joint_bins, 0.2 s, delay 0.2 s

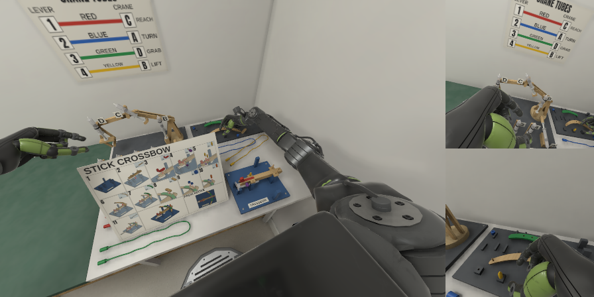R joints 50 34 -39 46 89 -46 -2, 663 -284 63, 5 61 -79, 100 -8 1, 17, tips 15 24 124, 15 69 125, 6 43 75, -10 40 66, -22 39 60. L joints 57 74 -46 123 73 -47 83, 490 201 339, 19 -76 -62, -97 -25 1, 19, tips 15 -23 124, 15 -70 126, 6 -44 75, -10 -40 66, -21 -39 60. Torso joints 457. Base. Head -24 49. Camera 95 -32 624, 60 -27 -75, -41 -91 0

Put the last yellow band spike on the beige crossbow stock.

128 124 125 126 124 130 132 46 128 128 128 128 128 128 128 128 128 128 128 128 128 128 128 128 128 128 128 128 128 128 50 128 128 128 128 128 128 128 128 128 128 128 128 128 128 128 128 128 128 128 128 128
